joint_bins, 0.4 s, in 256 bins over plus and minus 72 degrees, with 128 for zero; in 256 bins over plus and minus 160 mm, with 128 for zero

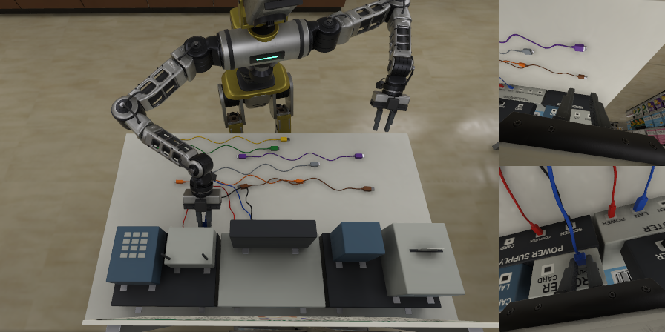R joints 80 58 -87 103 48 -67 66, 567 -303 937, 63 -13 -77, 21 98 0, 17. L joints 89 109 -89 133 87 -53 5, 358 367 979, 56 -20 -80, 35 94 0, 28. Torso joints 393. Base. Camera 837 -203 1864, -43 8 -90, 20 98 -1

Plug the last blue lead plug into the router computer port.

128 130 128 132 127 127 130 76 122 102 125 129 82 117 202 72 128 128 128 128
